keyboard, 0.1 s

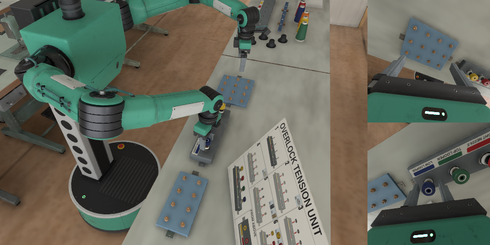R 71 773 679, 0 100 0, 58 0 82, 47. L 251 679 1084, 0 100 0, -10 0 -99, 110. Base. Camera 848, -1 70 71, 100 2 0

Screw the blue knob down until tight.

R> r9
